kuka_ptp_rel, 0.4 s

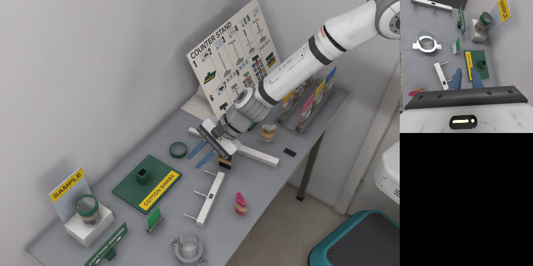R joints -52 44 97 -82 -10 29, 465 583 944, 25 61 -75, 89 17 43, 22. Torso joints 546. Camera -90 989 1827, 53 -40 -75, -61 -79 -1

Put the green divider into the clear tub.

PTP_REL {A1 1.16, A2 10.38, A3 -12.81, A4 -6.96, A5 -15.19, A6 13.93}
